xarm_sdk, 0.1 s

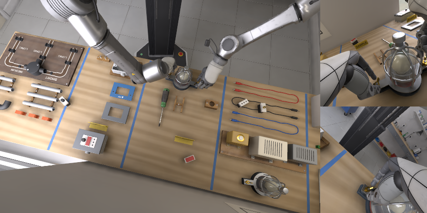R 466 14 902, 8 24 -97, -95 32 0, 7, tips 16 34 135, 17 67 135, 7 47 81, -11 43 72. L 515 163 901, -8 -24 -97, -95 31 0, 7, tips 16 -34 134, 17 -67 135, 7 -47 81, -11 -44 71. Base. Camera 865 -52 1675, -27 2 -96, 2 100 2
right.set_servo_cartesian([465.9, 14.1, 902.2, 180.0, 14.7, -108.4])
right.set_gripper_position(59)
right.move_thumb(15.8, 33.8, 134.5)
right.move_index(16.7, 67.1, 135.3)
right.move_middle(7.1, 47.4, 80.5)
right.move_ring(-10.7, 43.3, 71.6)
left.set_servo_cartesian([515.5, 162.8, 901.4, 179.7, -14.9, -107.7])
left.set_gripper_position(57)
left.move_thumb(15.8, -34.0, 134.0)
left.move_index(16.7, -67.0, 135.3)
left.move_middle(6.8, -47.4, 80.6)
left.move_ring(-10.9, -43.6, 71.0)
base.move(0.0, 0.0, 0.0)

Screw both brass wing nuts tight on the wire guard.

right.set_servo_cartesian([465.8, 13.7, 894.5, 180.4, 13.8, -106.3])
right.set_gripper_position(58)
right.move_thumb(15.9, 34.4, 133.8)
right.move_index(16.5, 67.2, 135.3)
right.move_middle(7.0, 47.4, 79.7)
right.move_ring(-10.7, 43.2, 70.9)
left.set_servo_cartesian([515.1, 162.5, 894.8, 179.4, -14.1, -106.4])
left.move_thumb(16.1, -34.6, 134.4)
left.move_index(16.5, -66.4, 135.7)
left.move_middle(6.6, -47.4, 79.8)
left.move_ring(-10.9, -43.6, 71.1)
base.move(0.0, 0.1, 0.0)
